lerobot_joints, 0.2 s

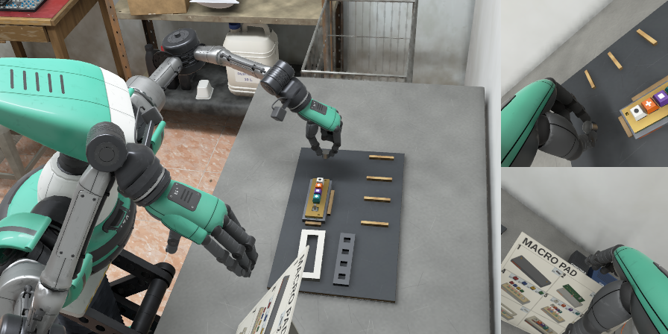R joints 137 55 -62 91 -92 114 -144, 469 -278 388, 0 0 -100, 100 0 0, 96, tips 15 -12 123, 21 106 124, 4 106 125, -13 107 122, -28 104 102. L joints 139 84 -114 119 75 -67 40, 529 336 75, 1 0 -100, -100 -3 -1, 5, tips 15 -32 124, 16 -60 125, 7 -44 63, -10 -42 56, -22 -41 51. Torso joints 148. Base. Camera 743 -859 1077, -25 72 -65, 97 24 -10
{"right_j1.pos": 137.4, "right_j2.pos": 54.5, "right_j3.pos": -62.3, "right_j4.pos": 91.1, "right_j5.pos": -92.2, "right_j6.pos": 114.2, "right_j7.pos": -144.4, "right_grip.pos": 100, "right_thumb_x.pos": 14.9, "right_thumb_y.pos": -12.0, "right_thumb_z.pos": 123.1, "right_index_x.pos": 21.1, "right_index_y.pos": 105.6, "right_index_z.pos": 124.2, "right_middle_x.pos": 3.9, "right_middle_y.pos": 106.3, "right_middle_z.pos": 125.3, "right_ring_x.pos": -12.5, "right_ring_y.pos": 106.7, "right_ring_z.pos": 121.6, "right_little_x.pos": -28.1, "right_little_y.pos": 104.4, "right_little_z.pos": 102.2, "left_j1.pos": 138.6, "left_j2.pos": 83.8, "left_j3.pos": -114.2, "left_j4.pos": 118.8, "left_j5.pos": 74.5, "left_j6.pos": -66.8, "left_j7.pos": 39.8, "left_grip.pos": 5, "left_thumb_x.pos": 14.8, "left_thumb_y.pos": -32.4, "left_thumb_z.pos": 123.9, "left_index_x.pos": 15.5, "left_index_y.pos": -60.3, "left_index_z.pos": 125.3, "left_middle_x.pos": 6.8, "left_middle_y.pos": -44.0, "left_middle_z.pos": 63.4, "left_ring_x.pos": -9.8, "left_ring_y.pos": -41.5, "left_ring_z.pos": 56.5, "left_little_x.pos": -21.6, "left_little_y.pos": -41.1, "left_little_z.pos": 51.2, "t1.pos": 148.3, "forward.pos": 0.0, "left.pos": 0.0, "turn_left.pos": 0.0}

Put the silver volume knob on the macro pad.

{"right_j1.pos": 137.8, "right_j2.pos": 54.2, "right_j3.pos": -62.3, "right_j4.pos": 90.5, "right_j5.pos": -92.3, "right_j6.pos": 114.4, "right_j7.pos": -144.6, "right_grip.pos": 100, "right_thumb_x.pos": 14.9, "right_thumb_y.pos": -12.0, "right_thumb_z.pos": 123.1, "right_index_x.pos": 21.1, "right_index_y.pos": 105.6, "right_index_z.pos": 124.3, "right_middle_x.pos": 3.9, "right_middle_y.pos": 106.3, "right_middle_z.pos": 125.3, "right_ring_x.pos": -12.6, "right_ring_y.pos": 106.7, "right_ring_z.pos": 121.6, "right_little_x.pos": -28.1, "right_little_y.pos": 104.3, "right_little_z.pos": 102.2, "left_j1.pos": 143.5, "left_j2.pos": 77.4, "left_j3.pos": -119.3, "left_j4.pos": 121.6, "left_j5.pos": 73.8, "left_j6.pos": -66.9, "left_j7.pos": 49.0, "left_grip.pos": 0, "left_thumb_x.pos": 15.8, "left_thumb_y.pos": -42.6, "left_thumb_z.pos": 121.0, "left_index_x.pos": 16.9, "left_index_y.pos": -50.8, "left_index_z.pos": 122.5, "left_middle_x.pos": 6.8, "left_middle_y.pos": -45.0, "left_middle_z.pos": 62.7, "left_ring_x.pos": -9.8, "left_ring_y.pos": -42.5, "left_ring_z.pos": 55.7, "left_little_x.pos": -21.6, "left_little_y.pos": -42.0, "left_little_z.pos": 50.4, "t1.pos": 145.5, "forward.pos": -0.1, "left.pos": 0.0, "turn_left.pos": 0.0}
